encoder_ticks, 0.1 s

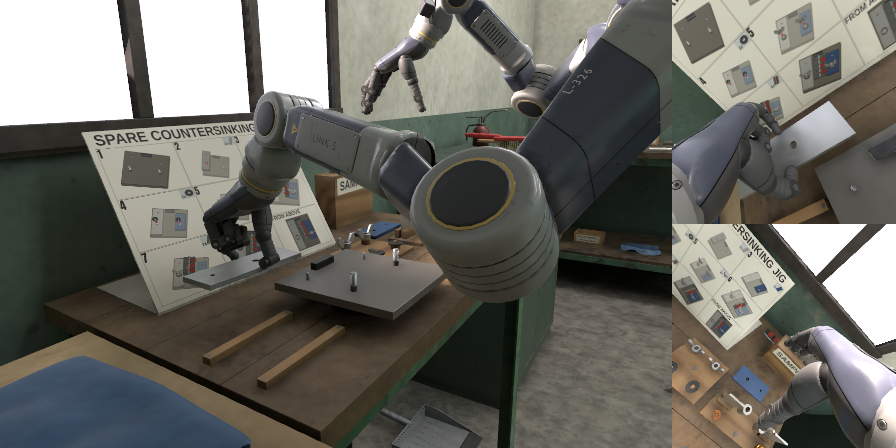R joints 54 75 -53 103 57 -98 32, 516 -266 282, 0 0 -100, 100 0 0, 96, tips 15 -12 123, 21 106 124, 4 106 125, -13 107 122, -28 104 102. L joints 32 53 -63 76 36 -66 17, 622 148 68, 0 0 -100, -97 24 0, 31, tips 16 -15 111, 16 -78 111, 6 -45 63, -10 -42 56, -22 -41 51. Torso joints 591. Base. Camera 241 707 296, 38 -89 -25, -92 -38 -4
2659,2900,1440,3223,2700,933,2408,96,15,-12,123,21,106,124,4,106,125,-13,107,122,-28,104,102,2414,2648,1327,2914,2460,1298,2245,31,16,-15,111,16,-78,111,6,-45,63,-10,-42,56,-22,-41,51,591,0,0,2048

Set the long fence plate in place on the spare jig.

2660,2899,1440,3224,2700,933,2408,96,15,-12,123,21,106,124,4,106,125,-13,107,122,-28,104,102,2433,2688,1347,2954,2543,1248,2168,16,18,-42,102,20,-53,100,6,-45,63,-10,-42,56,-21,-41,51,592,0,0,2048
